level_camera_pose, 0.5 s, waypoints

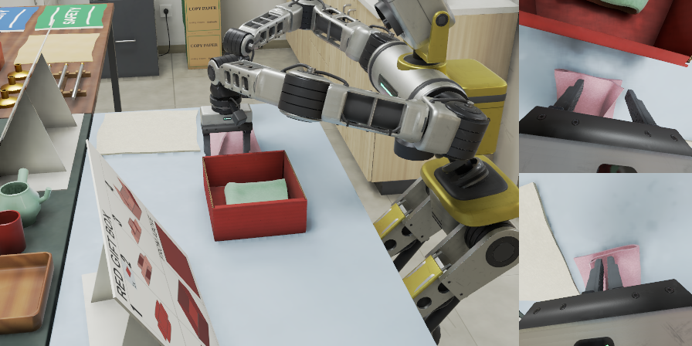R -80 714 1604, -13 99 -2, 98 13 15, 9. L -77 706 1383, 0 100 0, -99 0 -16, 75. Base. Camera 739, 0 48 88, 100 1 0
R480678651487599498598513515009 L481677596500600500401500484075 B500500500

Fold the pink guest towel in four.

R480679651487599498598513515010
